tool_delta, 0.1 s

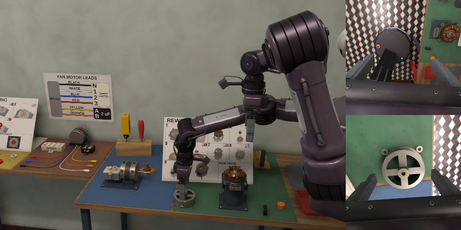R 51 743 1132, 0 100 0, -19 0 -98, 105. L 235 379 900, 0 100 0, 19 0 98, 110. Base. Camera 1606, 0 35 94, 100 0 0

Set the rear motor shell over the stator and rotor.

R500501520501500501500 L500500500500500500500 B500500500
